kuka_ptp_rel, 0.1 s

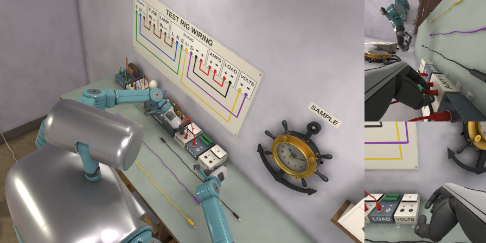R joints 54 35 -65 110 14 -57 105, 558 -52 118, 25 63 -74, 95 -30 7, 10, tips 17 29 106, 18 65 108, 6 44 74. L joints 69 40 -71 61 124 -50 -114, 630 213 72, 52 -20 -83, 15 98 -14, 5, tips 15 -34 124, 17 -62 126, 6 -45 63. Torso joints 297. Base. Camera -79 -393 1136, 52 44 -73, 75 -65 13

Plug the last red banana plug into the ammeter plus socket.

R: PTP_REL {A1 1.92, A2 2.78, A3 -1.24, A4 0.33, A5 3.28, A6 0.19, A7 -3.60}
R: GRIP(10.3)
L: PTP_REL {A1 0.41, A2 1.47, A3 -0.24, A4 2.38, A5 -0.28, A6 0.29, A7 1.45}
L: GRIP(16.9)
L: SET_middle({middle_x 0.0, middle_y -1.0, middle_z 1.4})
